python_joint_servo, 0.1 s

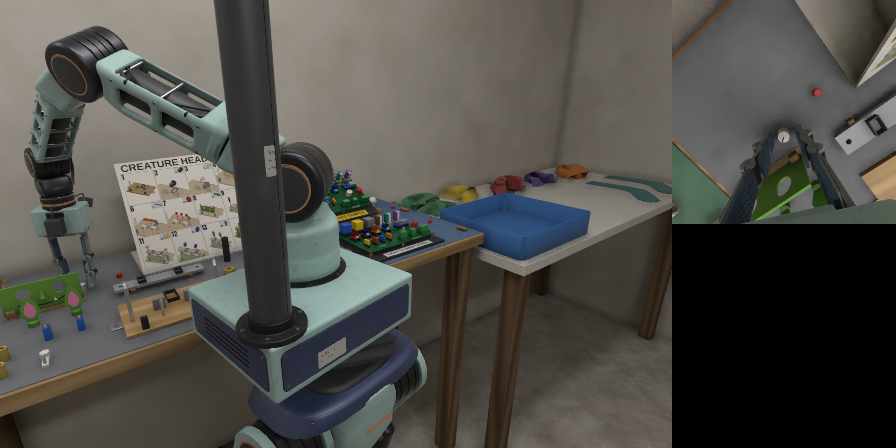R joints -38 56 -27 76 27 54 39, 590 225 29, 1 0 -100, -55 -84 0, 38. Torso joints 395. Base. Camera -460 376 448, 69 -65 -33, -69 -72 -3
arm.servo_j([-0.659, 0.969, -0.464, 1.324, 0.463, 0.949, 0.681])
arm.gripper.move(0.038)
torso.move(0.395)
base.move(0.000, 0.000, 0.000)

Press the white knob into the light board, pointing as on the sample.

arm.servo_j([-0.657, 0.977, -0.460, 1.325, 0.466, 0.938, 0.680])
